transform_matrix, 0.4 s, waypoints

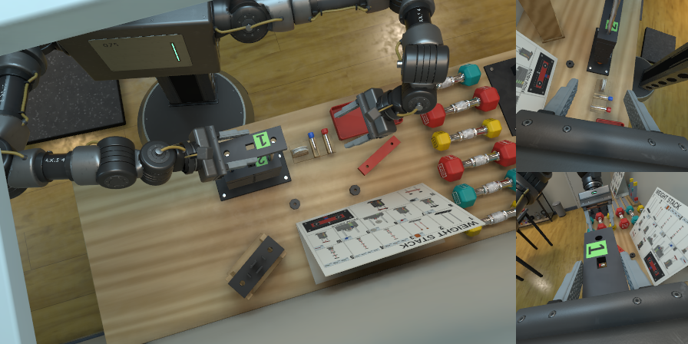R 398 237 386, -20 90 -40, 98 21 0, 56. L 345 486 287, 13 -63 -77, -98 -21 0, 72. Base. Camera 628 241 1311, -18 2 -98, 7 100 0
right matrix: -0.081 0.977 -0.195 0.398 0.393 0.211 0.895 0.237 0.916 -0.004 -0.401 0.386; gripper: 0.056
left matrix: 0.160 -0.978 0.133 0.345 -0.748 -0.208 -0.630 0.486 0.644 0.001 -0.765 0.287; gripper: 0.072
base: 0.000 0.000 0.000

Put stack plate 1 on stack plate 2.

right matrix: -0.089 0.977 -0.192 0.397 0.393 0.211 0.895 0.236 0.915 0.004 -0.403 0.270; gripper: 0.046
left matrix: 0.160 -0.978 0.134 0.344 -0.748 -0.208 -0.630 0.486 0.644 0.001 -0.765 0.288
